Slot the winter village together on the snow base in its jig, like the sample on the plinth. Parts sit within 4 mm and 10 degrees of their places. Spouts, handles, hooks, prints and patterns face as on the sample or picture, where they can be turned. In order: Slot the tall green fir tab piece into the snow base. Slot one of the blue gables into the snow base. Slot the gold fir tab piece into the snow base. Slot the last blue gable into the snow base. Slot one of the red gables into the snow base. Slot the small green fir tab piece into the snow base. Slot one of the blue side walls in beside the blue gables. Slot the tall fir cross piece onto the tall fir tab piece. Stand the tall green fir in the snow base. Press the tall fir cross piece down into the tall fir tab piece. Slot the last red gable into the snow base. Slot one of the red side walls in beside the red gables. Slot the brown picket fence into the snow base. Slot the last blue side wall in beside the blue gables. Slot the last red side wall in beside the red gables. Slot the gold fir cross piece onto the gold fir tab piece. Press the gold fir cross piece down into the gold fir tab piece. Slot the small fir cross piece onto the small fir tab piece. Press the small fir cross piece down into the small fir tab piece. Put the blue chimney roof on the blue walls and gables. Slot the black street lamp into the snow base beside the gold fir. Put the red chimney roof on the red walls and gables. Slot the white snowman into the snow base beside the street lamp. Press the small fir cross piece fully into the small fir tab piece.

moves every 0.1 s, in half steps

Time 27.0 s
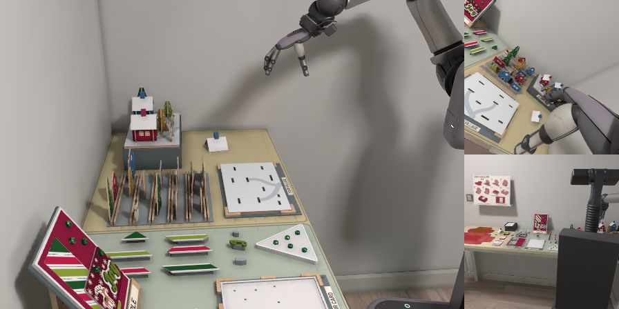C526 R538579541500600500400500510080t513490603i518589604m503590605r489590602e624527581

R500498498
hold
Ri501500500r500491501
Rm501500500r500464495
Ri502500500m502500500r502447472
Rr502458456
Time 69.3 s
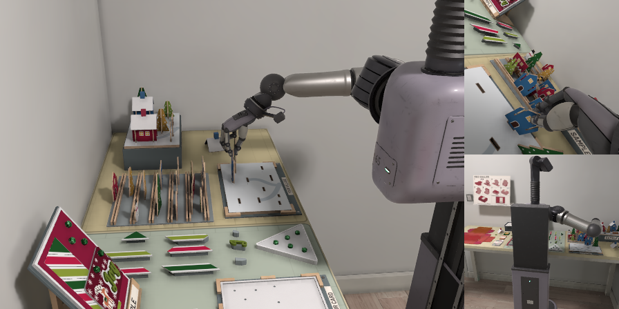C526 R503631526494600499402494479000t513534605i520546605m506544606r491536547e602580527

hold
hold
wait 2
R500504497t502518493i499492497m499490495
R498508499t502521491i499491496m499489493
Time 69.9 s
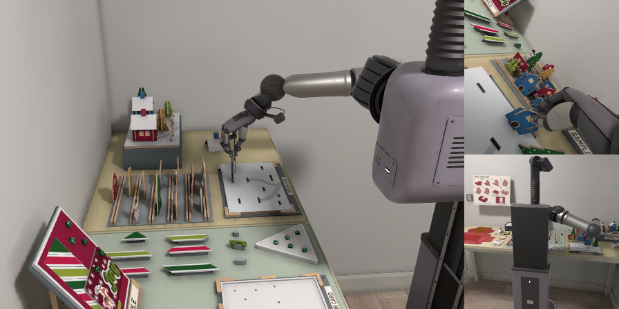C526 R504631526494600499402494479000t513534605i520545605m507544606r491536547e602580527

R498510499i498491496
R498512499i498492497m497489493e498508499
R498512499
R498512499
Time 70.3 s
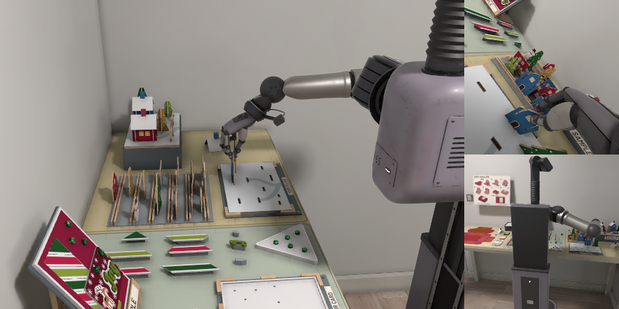C526 R503632527494600499402494479000t513534605i521545605m507544605r491536547e601581527

hold
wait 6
R500504497t501511496i499496498m498494497
R500502497t500501500i500499500m500499500
R500500497t500499500i500502500m500501500
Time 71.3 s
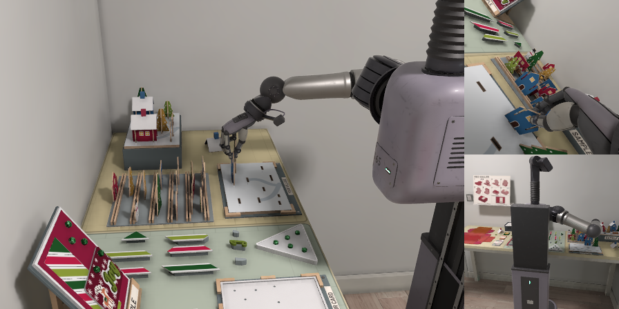C526 R503632527494600499402494479000t513533605i521546606m507544605r491536547e601581527

R500498497t500498500i500503500m501503500
R500488497t500497500i500504500m501504500
R500472497t500492499i500508500m500508499r500499502
R498448496t500493499i499505500m499506500r500498505
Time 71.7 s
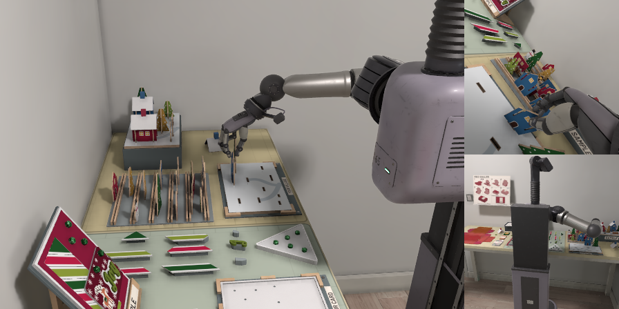C526 R503630526495600499402494479011t513528605i521552605m508551605r491536548e601581527

R491434496500502500500t500496499r500498505
R462440487500506500500m498501501r500499505
R427454478501508498500
R394476469500512497500m499500500r500500503
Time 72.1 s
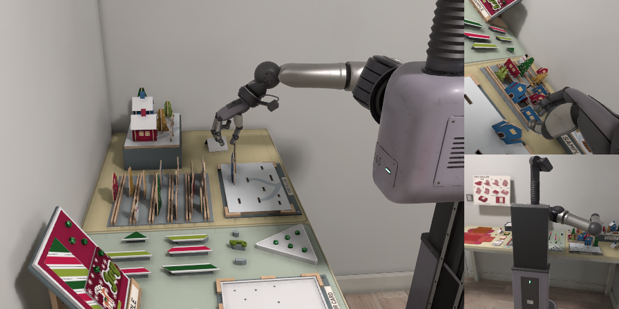C526 R497622525495600499402495482015t513526604i520553605m506553606r492534554e598579529

R374494465500514497500
R364504462501514498500
R362510461502516497500
R361510460502516497500
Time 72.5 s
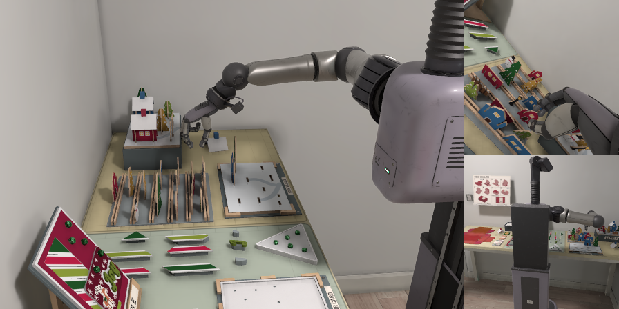C526 R477622519497600499401497490015t513526604i520553605m506553605r491534556e577572533

R361510460501516498500
R362510461501516498500
R365510461501514498500
R374510462501514498500
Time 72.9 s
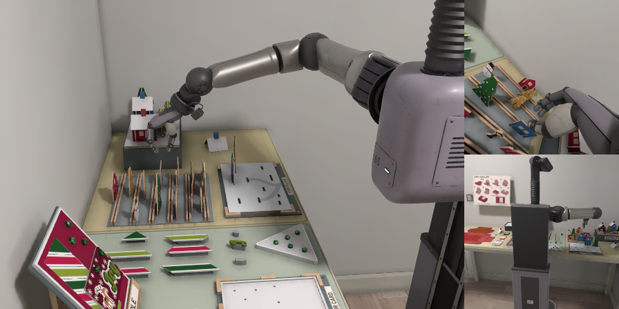C526 R455624514499600500400499498015t513526604i520553605m506553605r491534556e553563530

R386510466501512498500
R402510471500512500500
R419512475500510500500
R443518483
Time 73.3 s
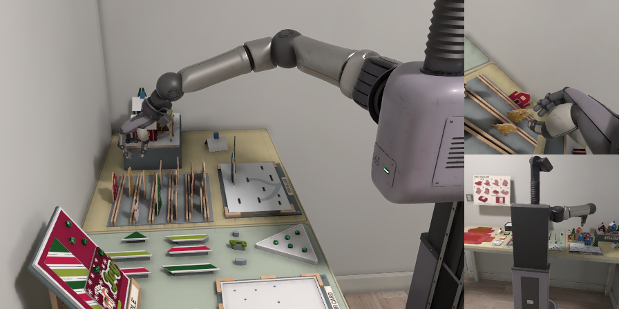C526 R440626509500600500400500504015t513526604i520553605m506553605r491534556e536560521

R464524488
hold
R495512496
hold
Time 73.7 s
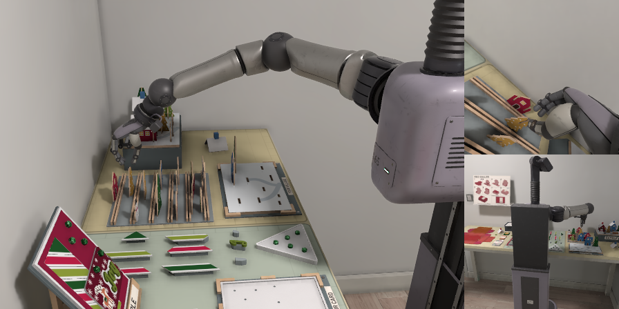C526 R437629509500600500400500505015t513526604i520553605m506553605r491534556e530561517

hold
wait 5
R504496498
hold
hold
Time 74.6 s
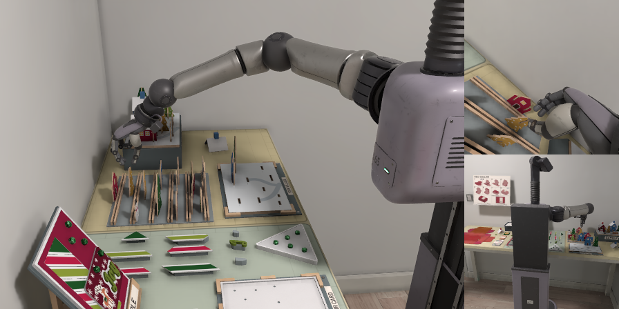C526 R437629509500600500400500505015t513526604i520553605m506553605r491534556e531561517

hold
hold
Re505508504
Re505520506
Re508528509
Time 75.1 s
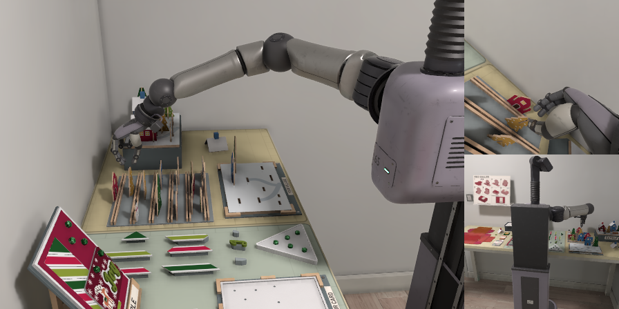C526 R437629508500600500400500505015t513526604i520553605m506553605r491534556e531562517

hold
R503498500
hold
hold
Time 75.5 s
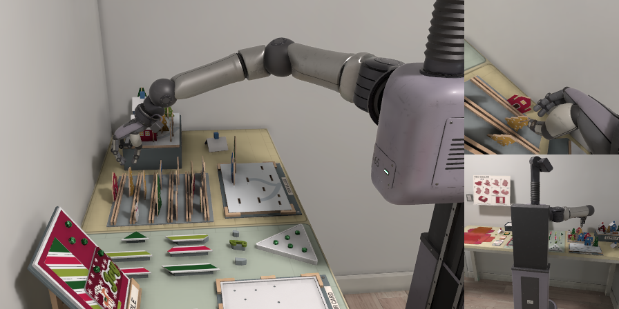C526 R437629509500600500400500505015t513526604i520553605m506553605r491534556e532564518

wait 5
R501504498500502500500
R503514500
R503534500
R503550500
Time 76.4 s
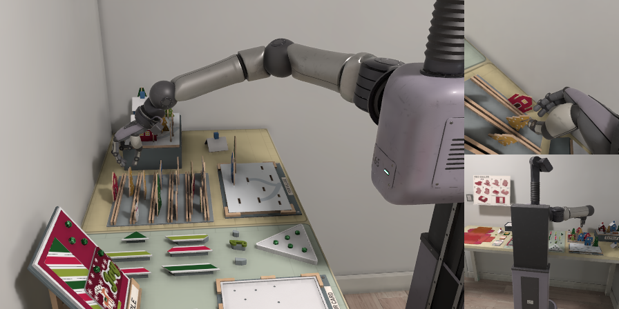C526 R437631509500600500400500506015t513526604i520553605m506553605r491534556e531565518

R501548498
R501534498
R501518498
hold
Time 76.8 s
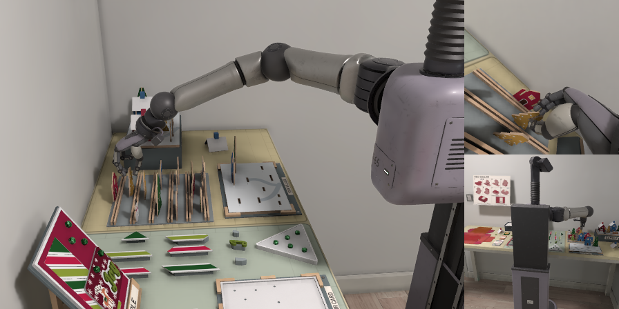C526 R437637509500600500400500506015t513526604i520553605m506553605r491534556e530567517

hold
hold
hold
Rt499504500i500495500m500495500
hold
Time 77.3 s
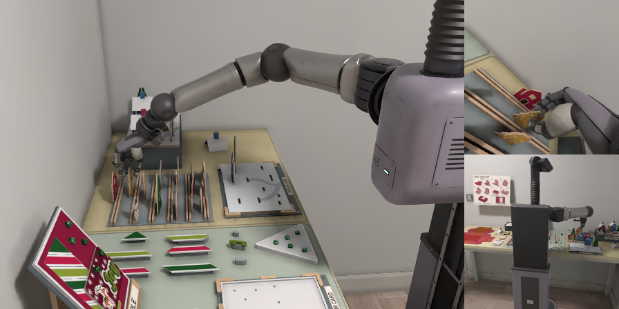C526 R437638509500600500400500506013t513526604i520552605m506552605r491534556e530567517

Rt500504500i500494500m500495500
Rt500504500i500494500m500495500
Rt500504500i500494500m500495500
Ri500495500m500495500
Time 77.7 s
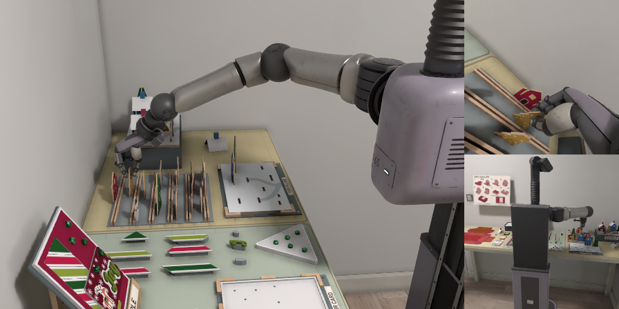C526 R437638509500600500400500506001t513531604i520545606m506545606r491534556e530567517

Rt500501500i500498499m500499499
R501498498501500498500t501505498i499497498m499498498r500500499
Rt501506498r500500497
Rt501509498m500496499
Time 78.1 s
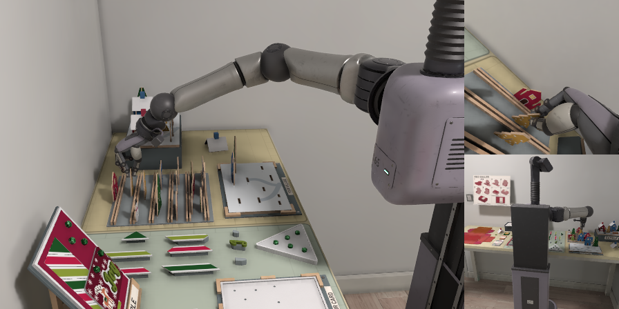C526 R437638509500600500400500506000t512531604i519541605m505544605r491534554e530567516

Rt501508498m500496499
Rr500500498
Rr500500498
R501492498t502512496i500498499m499495498r500500498
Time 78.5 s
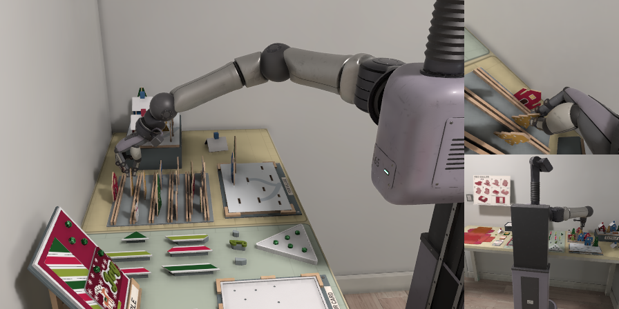C526 R437638509500600500400500506000t512531605i519541605m505544605r492534552e530567516

R501480498t502514495i499497499m499494497r500500498
R501464498r500500498
R502446497r500501498
R502430497r500501498
